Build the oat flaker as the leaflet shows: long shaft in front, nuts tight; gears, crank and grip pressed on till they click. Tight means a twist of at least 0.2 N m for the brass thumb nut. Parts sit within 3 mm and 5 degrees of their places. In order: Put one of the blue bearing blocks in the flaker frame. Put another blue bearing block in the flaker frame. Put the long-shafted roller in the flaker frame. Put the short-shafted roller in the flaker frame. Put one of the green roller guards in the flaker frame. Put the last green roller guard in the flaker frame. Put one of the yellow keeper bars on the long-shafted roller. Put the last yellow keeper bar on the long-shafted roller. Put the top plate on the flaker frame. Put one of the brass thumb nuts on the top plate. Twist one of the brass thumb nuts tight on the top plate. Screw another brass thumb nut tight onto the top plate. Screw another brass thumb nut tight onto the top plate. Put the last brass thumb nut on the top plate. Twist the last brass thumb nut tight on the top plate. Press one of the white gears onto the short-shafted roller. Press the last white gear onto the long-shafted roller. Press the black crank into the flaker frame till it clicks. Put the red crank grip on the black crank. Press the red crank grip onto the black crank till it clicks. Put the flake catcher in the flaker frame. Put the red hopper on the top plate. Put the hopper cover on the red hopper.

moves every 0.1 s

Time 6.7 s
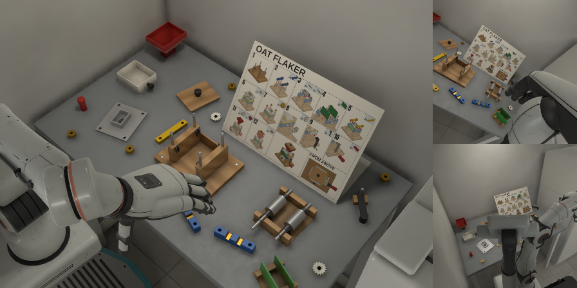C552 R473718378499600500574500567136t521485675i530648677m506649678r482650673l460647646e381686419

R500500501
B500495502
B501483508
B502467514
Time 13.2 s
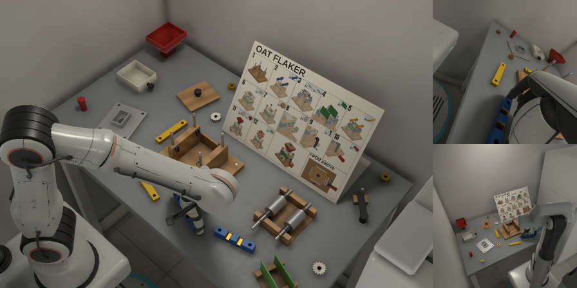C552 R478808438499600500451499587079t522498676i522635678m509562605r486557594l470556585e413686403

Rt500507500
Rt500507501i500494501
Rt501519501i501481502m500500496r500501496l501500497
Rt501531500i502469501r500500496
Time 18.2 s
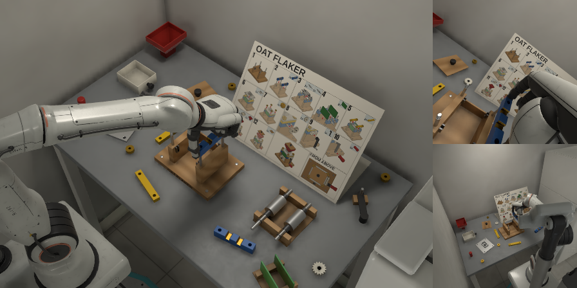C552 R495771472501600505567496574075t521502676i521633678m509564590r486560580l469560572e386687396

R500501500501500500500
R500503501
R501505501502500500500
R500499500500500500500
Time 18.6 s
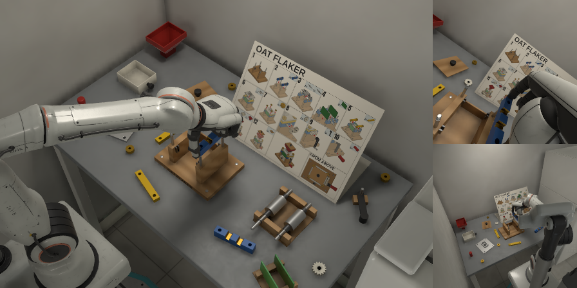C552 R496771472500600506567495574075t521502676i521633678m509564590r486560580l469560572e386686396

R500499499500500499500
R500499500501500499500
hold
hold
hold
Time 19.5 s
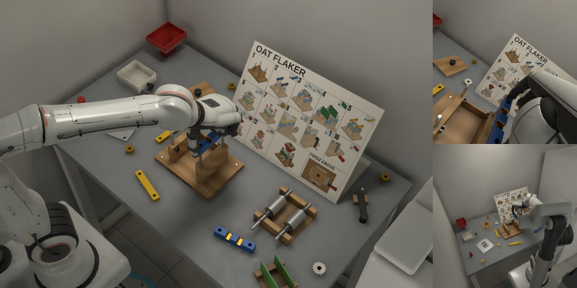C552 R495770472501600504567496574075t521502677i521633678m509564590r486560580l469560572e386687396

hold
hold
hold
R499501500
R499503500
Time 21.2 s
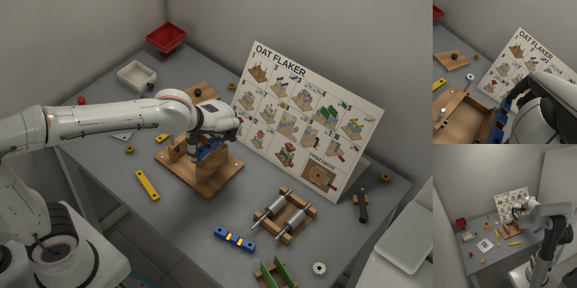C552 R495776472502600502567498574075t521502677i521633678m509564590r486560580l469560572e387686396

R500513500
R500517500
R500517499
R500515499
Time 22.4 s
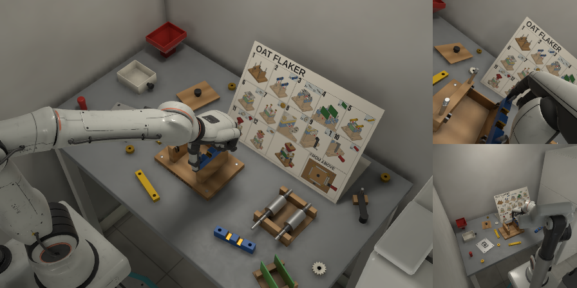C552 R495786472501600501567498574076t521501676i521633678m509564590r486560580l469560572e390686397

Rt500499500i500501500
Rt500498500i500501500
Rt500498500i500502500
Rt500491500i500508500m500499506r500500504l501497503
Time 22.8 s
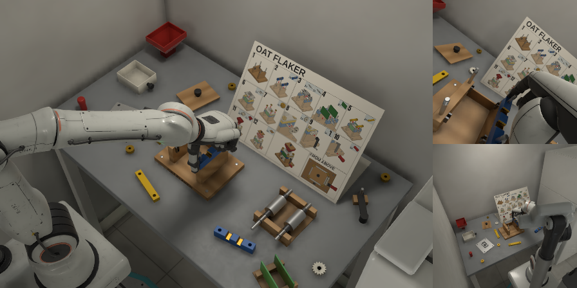C552 R495786472502600502567498574081t521498676i521637678m509564590r486560580l469560572e390686397

Rm500499508r500498505l500498504
Rt500495500i500502500m499500508r500496506l501497508
Rm499500508r500498508l500499505
Rm500499507
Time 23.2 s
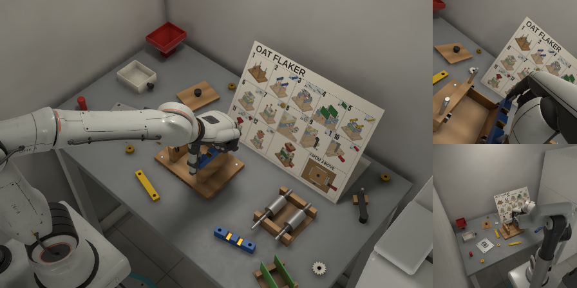C552 R495786472502600502567498574090t521491676i521641678m509563601r486557589l469556580e390686397

Rm500499506r500501505l501500502
Rr500500503l501500502
Rr500500503l501500502
Rl500500503
R500494500
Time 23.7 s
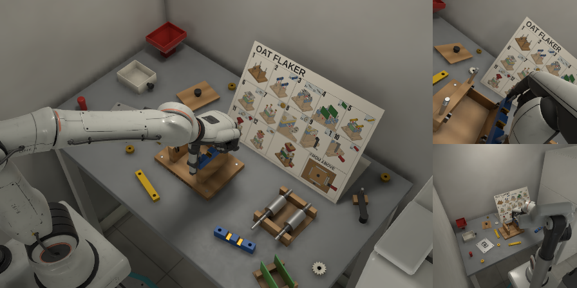C552 R495786472502600502567498574090t521491676i521641678m509562605r486557594l470556583e390686397

R500485500l500499502
R501479496500502500500i500501500
R502481491500506500500
R504489485500510500500
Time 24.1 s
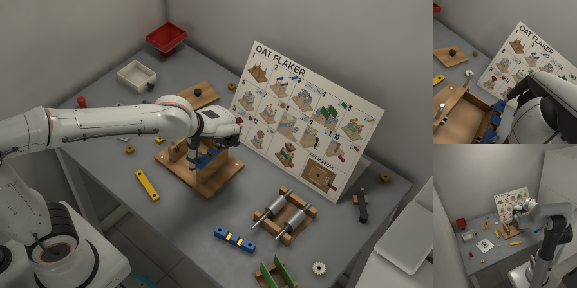C552 R495779470502600502570497571090t521491676i521642678m509562605r486557594l469555585e386686396

R505500478500515500500
R506507475500517501500
R506509474499517501500
R507509474499518500500
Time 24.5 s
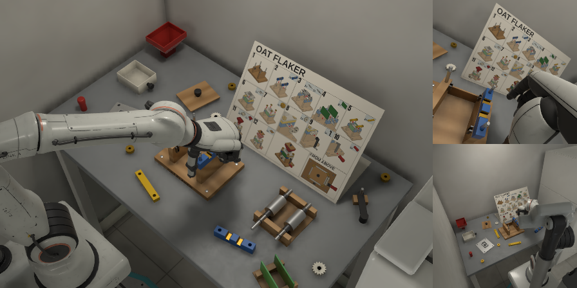C552 R498781460501600502585498552090t521491676i521642678m509562605r486557594l469555585e382687394

R507509474499518500500
R507509474499518500500
R506509474499518500500
R506508474498518500500
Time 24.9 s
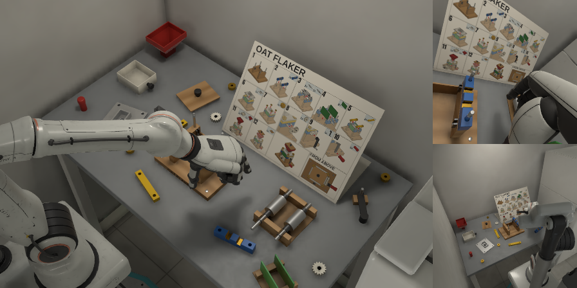C552 R501784450501600502595498530090t521491676i521642678m509562605r486557594l469555585e380688394

R507509474498518500500
R507509474499518500500t500499500
R507509474499518500500
R506509474498518500500
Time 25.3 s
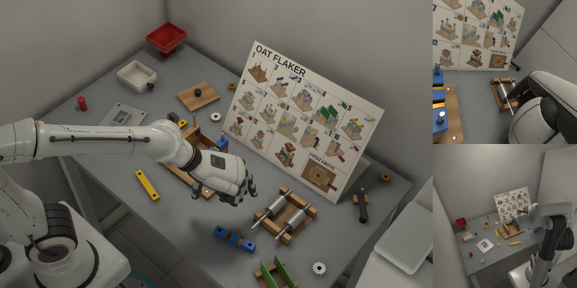C552 R504788438501600502600499500091t521490676i521642678m509562605r486557594l469555585e381688395

R506509474498518501500t501500500
R507509475499517501500
R507509474499518500500
R506510474499518500500
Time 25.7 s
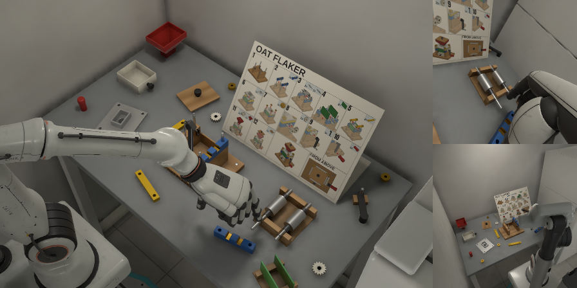C552 R507792427500600501596500473091t521490676i521642678m509562605r486557594l469555585e384687397

R506509475498517501500
R505510480498514501500
R504514486499510500500
R502513492499506500500
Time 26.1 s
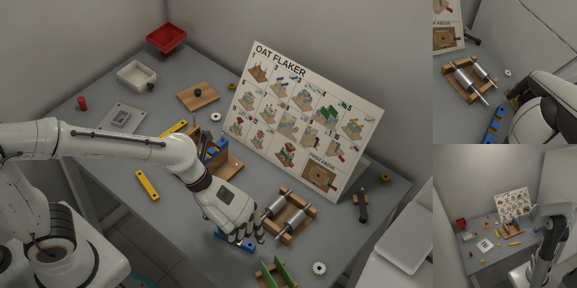C552 R510796418500600501589501454091t521490676i521642678m509562605r486557594l469555585e390686399

R500507497
hold
hold
hold
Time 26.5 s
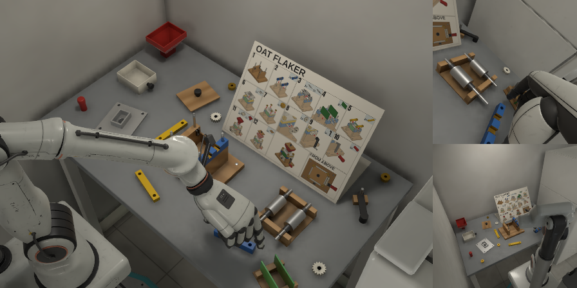C552 R510798417500600500588500452091t521490676i521642678m509562605r486557594l469555585e391686400

R501509500
R501518500
R501521499
R500516499
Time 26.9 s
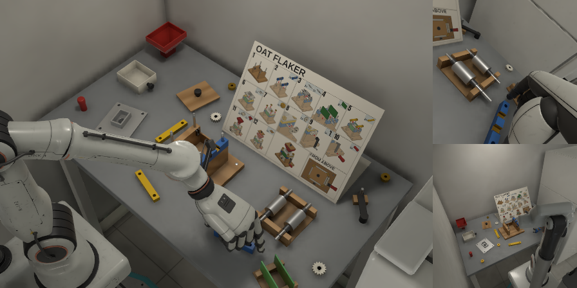C552 R510804417499600500588501452091t521490676i521642678m509562605r486557594l469555585e395685401

R500509500
hold
hold
Rt500504500i501497500
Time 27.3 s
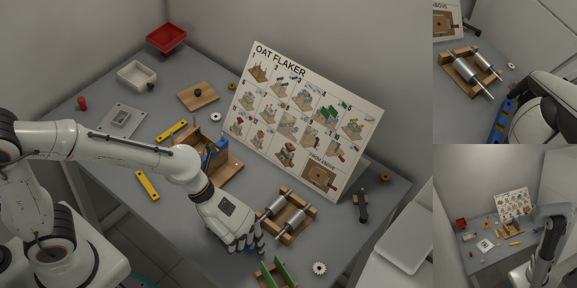C552 R510807417499600500588500452091t521490676i521642678m509562605r486557594l469555585e397685401

Rt500506500i501495500
Rt500506500i500495500
Rt500505500i500495500
Rt500506500i500495500
Rt500506500i500495500
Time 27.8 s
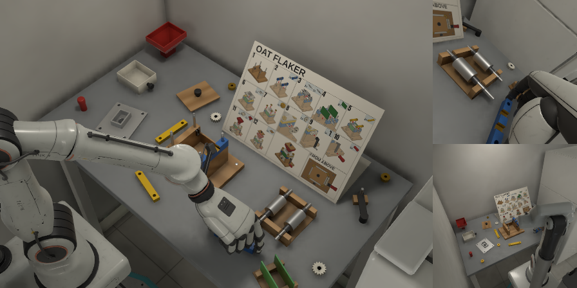C552 R510807417500600500588500452077t522499676i522634678m509562605r486557594l469555585e396685401

Rt500501500i500499500
Rt500512501i500488501m500500498r500500498l501500498
Rt500525501i501475501m500499495r500500496l501501496
Rt501534500i502467500r500500496
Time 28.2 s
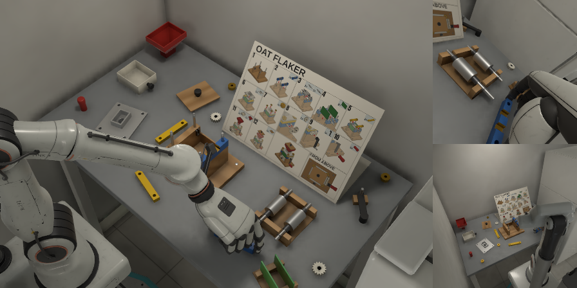C552 R510807417500600500588500452075t521501677i522632678m509562602r486557591l470556582e396685401

Rm500500495r500500496l501501496
Rt502535499i502465500m500500495r500500496l501501496
Rr500500496
Rm500500496r500501496l500501497
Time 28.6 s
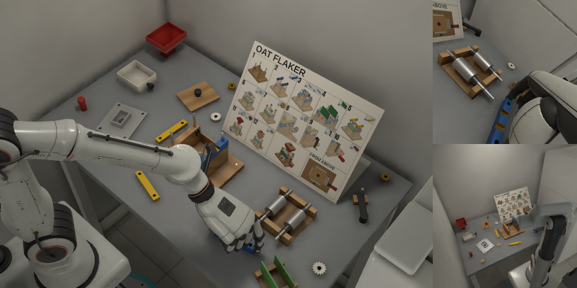C552 R510807417499600500588500452074t522502677i522632678m509561597r486557587l470557578e396685401

Rm500500496r499501496l500501497
hold
Rm500501496r499501496l500501497
R499498500
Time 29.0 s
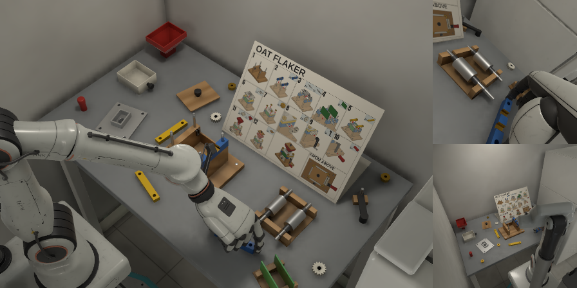C552 R510807417499600500588500452074t522502677i522632678m509562591r486558582l469559574e396685401

R499489500
R498478502500498500500m500502498r500502498l500501499
R495467510500492500500
R491462518500486500500
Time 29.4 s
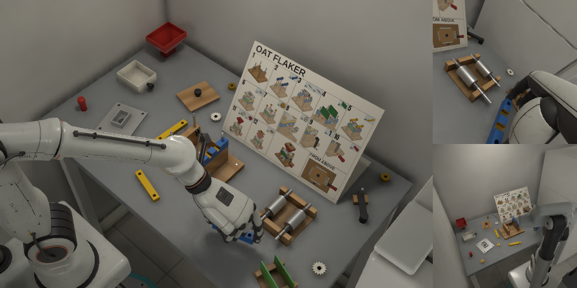C552 R509796420500600500591500459075t522502677i522632678m509564589r486560580l469560572e390686399

R489460523500483500500
R488458526500481500500
R487457526500480501500
R487458527501480501500
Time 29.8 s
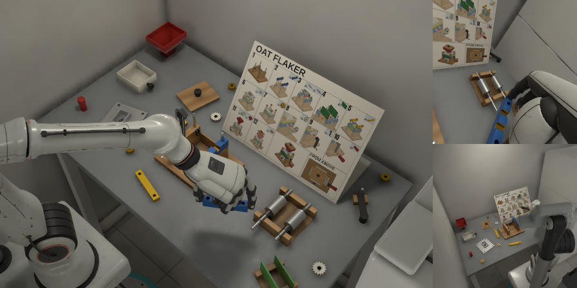C552 R503778430500600499599499486075t522502677i522632678m509564589r486560579l469560572e377688394

R487462529501480501500
R486467531501480501500
R483476535501481501500
R482485538501481501500
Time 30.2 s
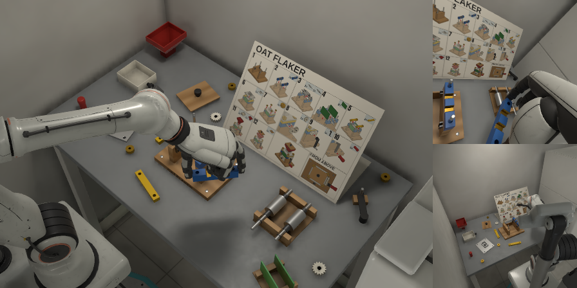C552 R496766444501600499599500514075t522502677i522632678m509564589r486560579l469560572e372690389

R480493543502480501500
R479498546502480501500
R479500545501481501500
R479500546501481501500
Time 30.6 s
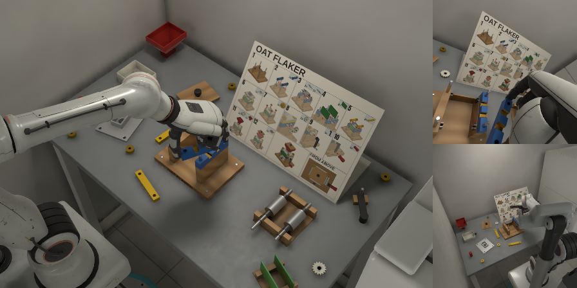C552 R487765463501600498591500542075t522502677i522632678m509564589r486560579l469560572e375690386

R478500546502480501500
R478501546502480501500
R479501546502481501500
R480501543502482501500
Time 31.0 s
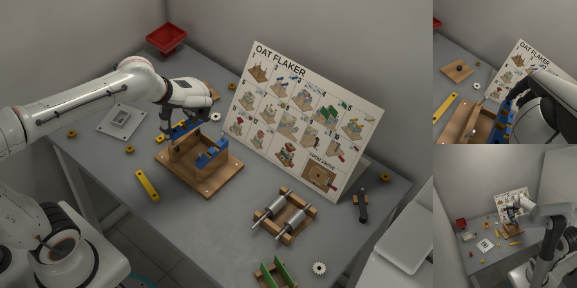C552 R478765483501600499575500567075t522502677i522632678m509564589r486560579l469560572e381689386

R485506532502486501500
R491510519502492501500
R496508509
hold
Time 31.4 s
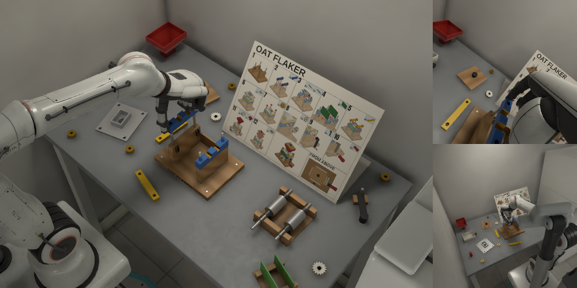C552 R474768491500600499567500574075t522502677i522632678m509564589r486560579l469560572e386687388

hold
R500500499501500500500
hold
hold
hold
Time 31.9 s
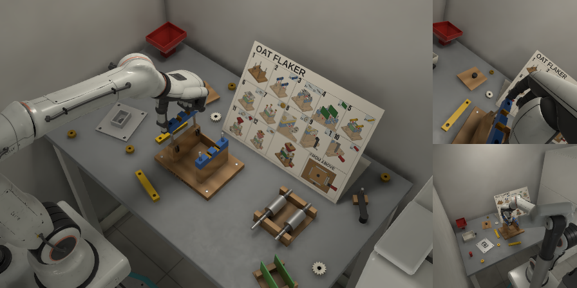C552 R474768491500600500567500574075t522502677i522632678m509564589r486560579l469560572e385687388

R500502500
R500504500
R501506499
R501505499501500500500
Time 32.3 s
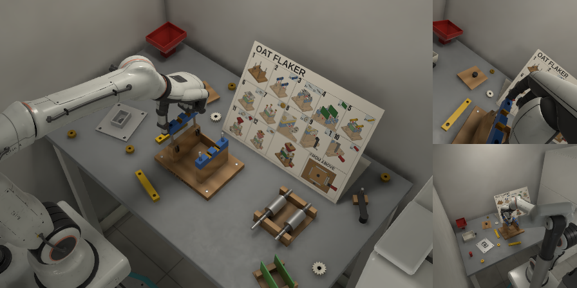C552 R474770491500600501567500574075t522502677i522632678m509564589r486560579l469560572e386687388

R500505500
R500505500
R500506500
R500505499
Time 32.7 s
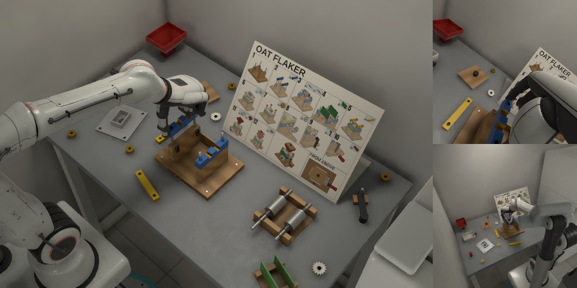C552 R474773491500600501567499574075t522502677i522632678m509564589r486560579l469560572e386687389

R500505499
R500505500
R500505500
hold
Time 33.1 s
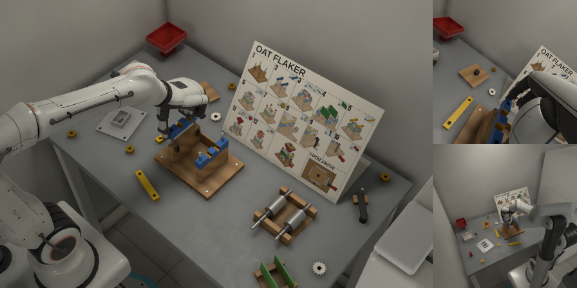C552 R474775491500600501567499574075t522502677i522632678m509564589r486560579l469560572e386687389

hold
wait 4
R501498499
hold
hold
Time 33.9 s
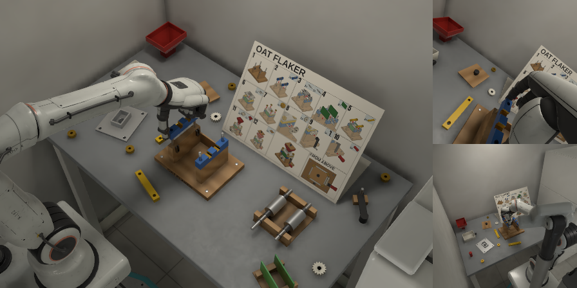C552 R474775491500600501567499574075t522502677i522632678m509564589r486560579l469560572e386687389

R500500500
hold
R500505500
R500511499
R500516499
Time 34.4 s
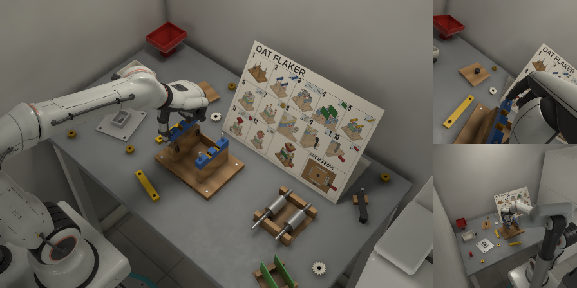C552 R474777491500600501567499574075t522502677i522632678m509564589r486560579l469560572e387687389

R500517499
R499516500
R499513500t503534499i501465499r500501500
R499508500
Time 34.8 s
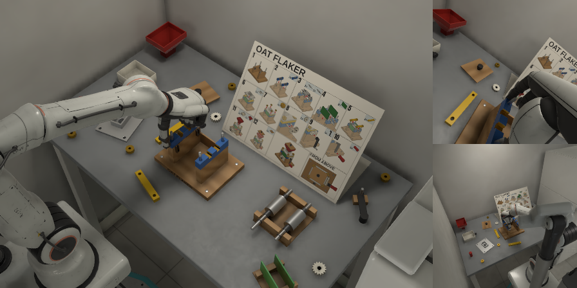C552 R474785491500600501567499574075t522502677i521632678m509564589r486560580l469560572e388687391

hold
R500501500
hold
R500499500
hold
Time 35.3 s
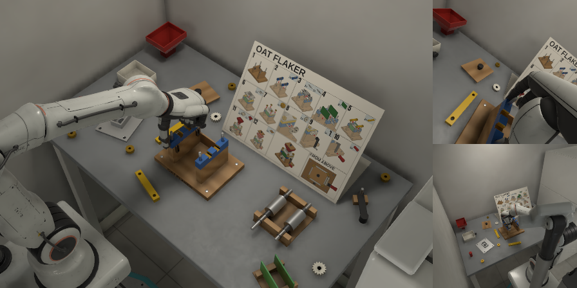C552 R474785491500600501567500574076t522501677i521632678m509564589r486561580l469560572e388687391

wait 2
Rt501535499
R500500499500500500500t500518501i501483501
Rt501500500i500499500
Rt500499500i500501500
Rt500498500i500501500
Rt500499500i500501500
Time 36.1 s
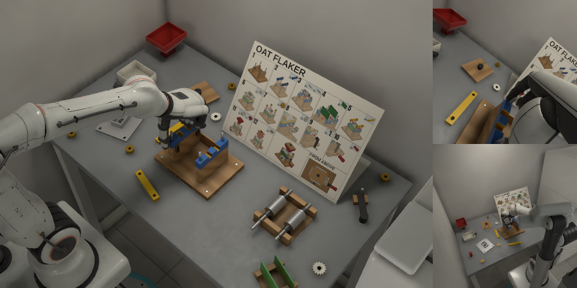C552 R474785491500600501567500574080t522498676i521634678m509564589r486561580l469560572e388687391

Rt500498500i500502500
Rt499493500i500508500m500498506r500499502l501497503
Rm500497510r500497509l500498504
Rm500497511r500499507l501497508
